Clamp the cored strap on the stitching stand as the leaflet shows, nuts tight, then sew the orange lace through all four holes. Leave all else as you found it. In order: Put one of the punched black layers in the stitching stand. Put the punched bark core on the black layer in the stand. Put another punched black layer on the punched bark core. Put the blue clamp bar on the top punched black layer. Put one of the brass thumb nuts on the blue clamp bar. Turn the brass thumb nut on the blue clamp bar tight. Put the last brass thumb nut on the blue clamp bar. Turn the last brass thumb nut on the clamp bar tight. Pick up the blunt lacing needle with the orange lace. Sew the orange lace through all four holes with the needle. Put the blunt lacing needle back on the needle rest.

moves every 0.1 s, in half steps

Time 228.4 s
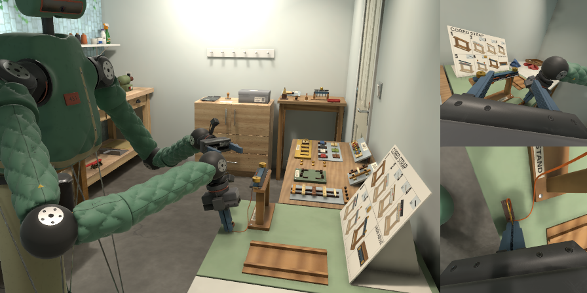C515 R508644527524597494594475479004e407598440 L510593576554500416416500446080e414644717

hold
hold
hold
R494488499
R492480499
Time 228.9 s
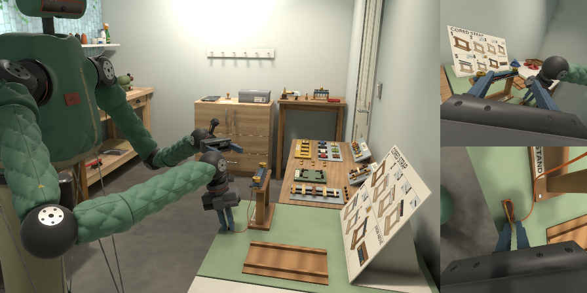C515 R508643527525597495594475479012e407598440 L510593576554500416416500446080e414644717

R488466496
R485450491500500500540
R481438483500500500540
R475436478500500500540
R472432471500500500540
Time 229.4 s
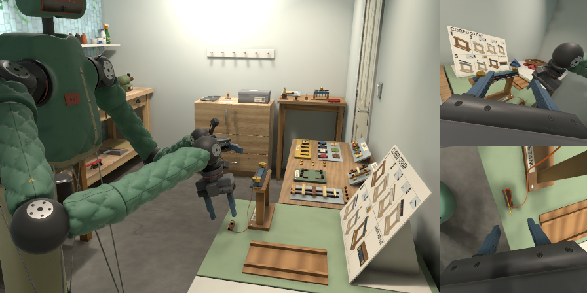C515 R503629523525597494594475479068e405592435 L510593576554500416416500446080e414644717

R473430465
R473428465
R473436469
R480450476
R488468486
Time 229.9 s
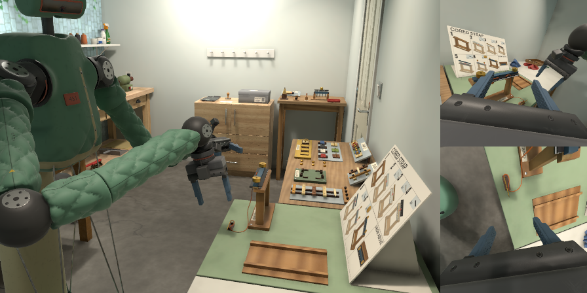C515 R497613515525597495594475479079e399583428 L510593576554500416416500446080e414644717

R493484493
hold
hold
hold
hold
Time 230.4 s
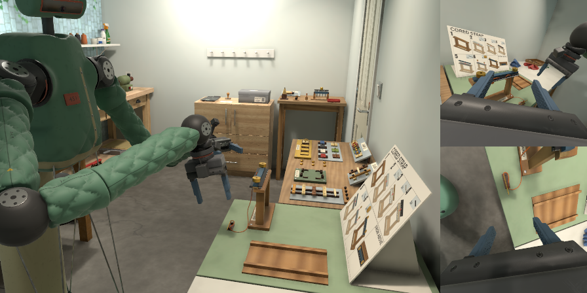C515 R497613514525597495594475479079e398582427 L510593576554500416416500446080e414644717

hold
hold
hold
hold
hold
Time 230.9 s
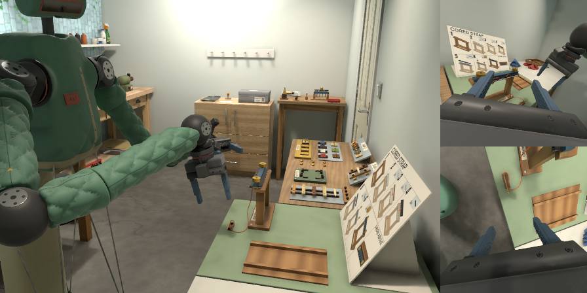C515 R497613514525597495594475479079e398582427 L510593576554500416416500446080e414644717

done
